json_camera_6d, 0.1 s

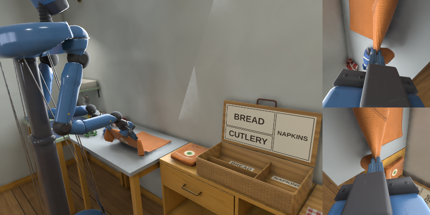R -175 205 1546, 47 65 60, 54 -75 38, 3. L -398 160 1772, 47 65 60, -55 75 -38, 3. Base. Camera 1547, -7 -96 -27
{"right": {"position": [-0.175, 0.205, 1.546], "rotation": [-0.695, -0.147, 0.704, 0.544, -0.747, 0.382], "gripper": 0.003}, "left": {"position": [-0.398, 0.160, 1.772], "rotation": [0.694, 0.147, -0.705, -0.546, 0.745, -0.383], "gripper": 0.003}, "base": [0.000, 0.000, 0.000]}

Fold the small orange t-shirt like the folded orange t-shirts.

{"right": {"position": [-0.189, 0.232, 1.538], "rotation": [-0.695, -0.146, 0.704, 0.543, -0.748, 0.381], "gripper": 0.002}, "left": {"position": [-0.413, 0.187, 1.764], "rotation": [0.694, 0.147, -0.705, -0.545, 0.747, -0.381], "gripper": 0.001}, "base": [0.000, 0.000, 0.000]}
